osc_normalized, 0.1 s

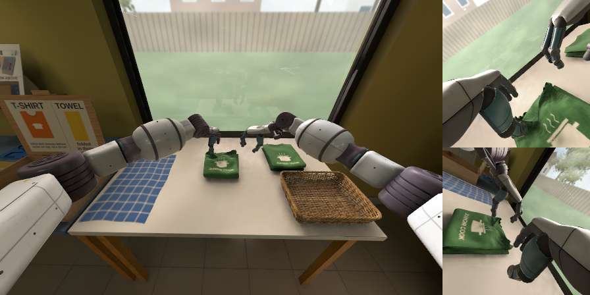R 933 -161 97, 12 19 -97, 56 80 22, 49, tips 21 23 153, 30 93 155, 6 93 154. L 958 41 85, 15 -5 -99, -95 28 -16, 70, tips 21 -13 153, 30 -103 155, 6 -103 154. Base. Head 0 35. Camera 232 0 582, 82 0 -57, 0 -100 0

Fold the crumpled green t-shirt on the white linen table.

[-0.020, -0.018, 0.000, 0.013, -0.018, 0.037, 0.17, 0.000, 0.000, 0.000, 0.000, 0.000, 0.000, 0.000, 0.000, 0.000, -0.012, -0.013, 0.004, -0.012, -0.031, 0.005, -0.18, 0.000, 0.000, 0.000, 0.000, 0.000, 0.000, 0.000, 0.000, 0.000, 0.000, 0.000, 0.000, 0.000, 0.000]
